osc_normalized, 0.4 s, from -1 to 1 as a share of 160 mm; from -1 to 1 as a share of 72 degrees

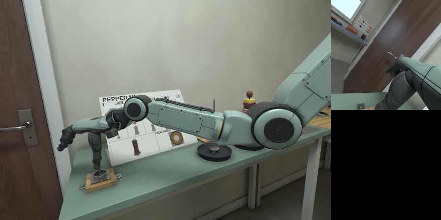R 864 157 101, 45 8 -89, 88 16 46, 115, tips 20 -13 147, 27 121 150, 5 125 150, -16 126 146. Base. Camera 404 488 325, 40 -90 -19, -92 -39 -6

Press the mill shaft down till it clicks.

[0.004, 0.001, 0.060, 0.000, 0.000, 0.000, -1.00, 0.000, 0.000, 0.000, 0.000, 0.000, 0.000, 0.000, 0.000, 0.000, 0.000, 0.000, 0.000, 0.000, 0.000, 0.000]
